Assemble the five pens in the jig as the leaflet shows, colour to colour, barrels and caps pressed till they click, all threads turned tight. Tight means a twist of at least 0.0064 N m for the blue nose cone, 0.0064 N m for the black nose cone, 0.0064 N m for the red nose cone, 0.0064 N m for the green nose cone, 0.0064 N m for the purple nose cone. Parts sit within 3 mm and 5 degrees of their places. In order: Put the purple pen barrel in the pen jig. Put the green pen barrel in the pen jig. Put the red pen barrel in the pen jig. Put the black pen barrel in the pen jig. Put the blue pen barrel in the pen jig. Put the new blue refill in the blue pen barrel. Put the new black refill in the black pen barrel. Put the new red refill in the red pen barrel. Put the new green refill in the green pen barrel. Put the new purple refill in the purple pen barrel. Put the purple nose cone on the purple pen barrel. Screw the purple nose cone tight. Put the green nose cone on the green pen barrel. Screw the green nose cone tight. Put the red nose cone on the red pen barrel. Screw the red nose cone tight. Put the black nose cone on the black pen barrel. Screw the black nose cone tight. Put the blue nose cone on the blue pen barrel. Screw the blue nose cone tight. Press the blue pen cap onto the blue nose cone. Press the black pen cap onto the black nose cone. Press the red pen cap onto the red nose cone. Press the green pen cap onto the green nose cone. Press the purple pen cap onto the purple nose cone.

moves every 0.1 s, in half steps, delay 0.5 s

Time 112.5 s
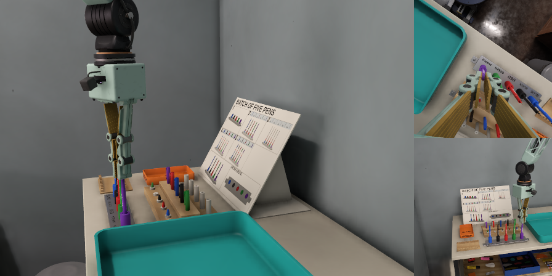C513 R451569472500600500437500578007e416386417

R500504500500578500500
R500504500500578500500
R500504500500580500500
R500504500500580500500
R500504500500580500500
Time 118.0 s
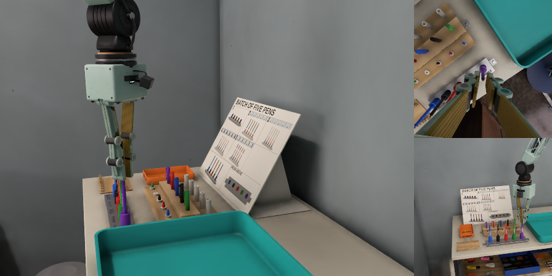C513 R451569472500600500456500410015e417386417

R500500500500494500500
hold
hold
R500500500500500500492
hold
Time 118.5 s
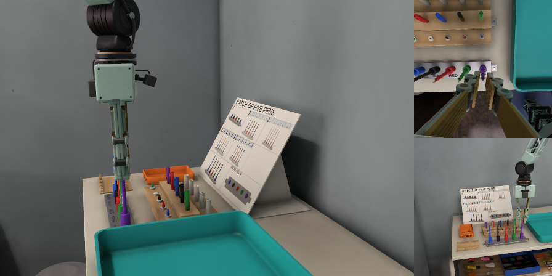C513 R451569472500600500516500401015e417386417

hold
hold
hold
hold
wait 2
R500500500500534500500
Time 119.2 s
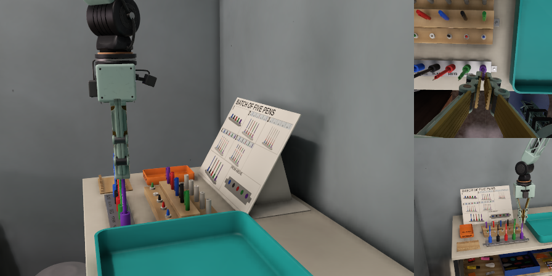C513 R451569472500600500519500402007e417386417

R500500500500566500500
R500500500500578500500
R500500500500578500500
R500500500500578500500
R500500500500578500500
R500500500500578500500
R500500500500578500500
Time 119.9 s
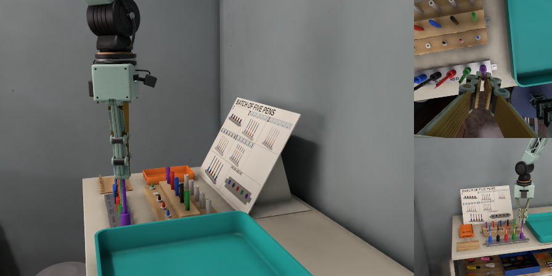C513 R451569472500600500494500400007e417386417

R500500500500578500500
R500500500500578500500
R500500500500578500500
R500500500500578500500
R500500500500578500500
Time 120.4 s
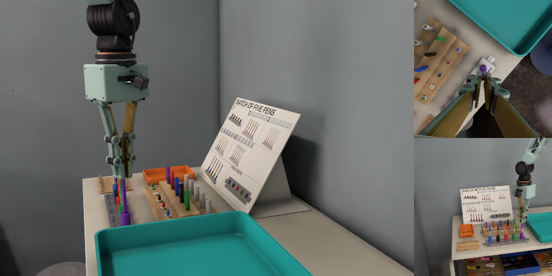C513 R451569472500600500427500431007e417386417

R500500500500576500500
R500500500500576500500
R500500500500578500500
R500500500500578500500
R500500500498578501500
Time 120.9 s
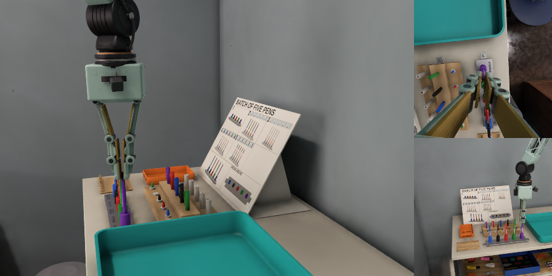C513 R451569472500600500400500500007e417386417

R500500500498578501500
R500500500500578500500
R499500498500578500500
R500500500500578500500
R500500500500578500500
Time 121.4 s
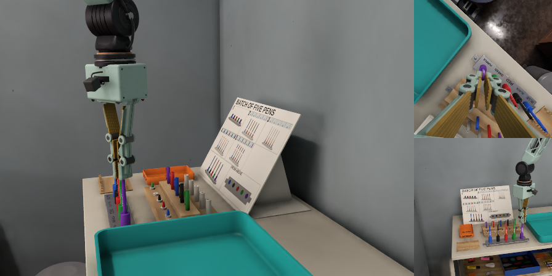C513 R451569472500600500427500568007e416386417

R500500500500578500500
R500500500500578500500
R500500500500578500500
R500500500500578500500
R500500500500578500500
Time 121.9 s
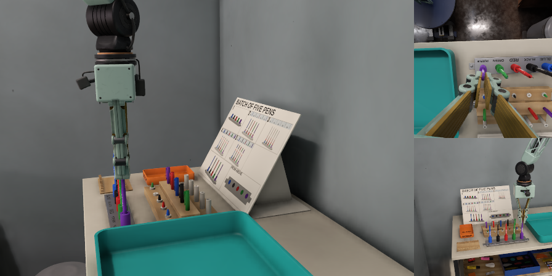C513 R451569472500600500494500600007e417386417

R500500500500578500500
R500500500500578500500
R500500500500576500500
R500500500500576500500
R500500500500578500500
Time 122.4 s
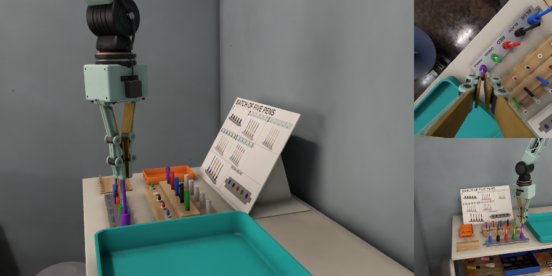C513 R451569472500600500558500582007e417386417

R500500500500572500500
R500500500500554500500
R500500500500534500500
R500500500500518500500
R500500500500508500508
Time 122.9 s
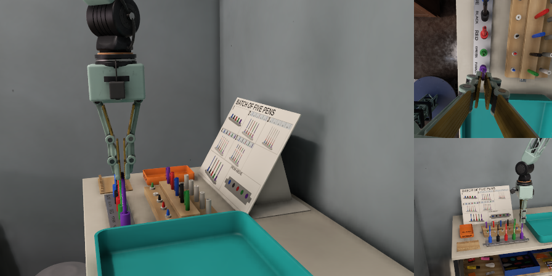C513 R451569472500600500598500520007e417386417

hold
hold
hold
hold
hold
